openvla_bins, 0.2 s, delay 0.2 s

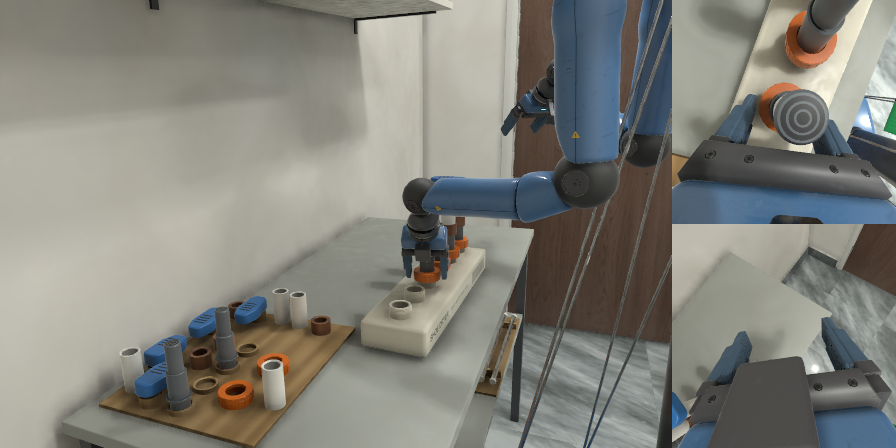R 543 -282 1576, -20 51 83, 94 -13 30, 94. L 209 108 1231, 16 74 66, 96 2 -27, 70. Base. Camera 542, -5 -96 -27

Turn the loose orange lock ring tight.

128 128 128 128 128 128 255 129 128 128 126 83 116 148 128 128 128
